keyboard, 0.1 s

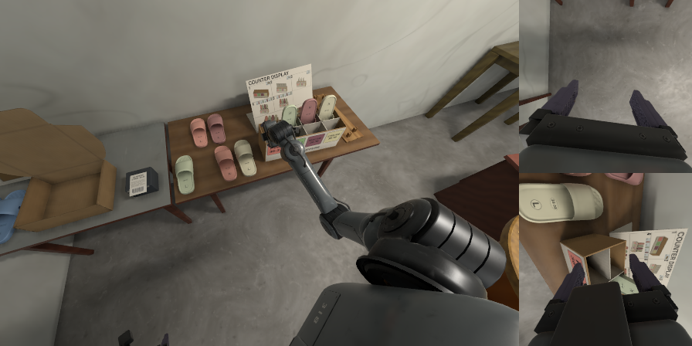R 36 616 560, -18 75 63, -32 -66 68, 84. L -341 719 -203, -35 93 13, 91 30 29, 94. Base. Head -49 60. Camera 1586, 0 87 50, 100 0 0

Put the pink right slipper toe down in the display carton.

R> a13 f5 s5 k3 e5 j3
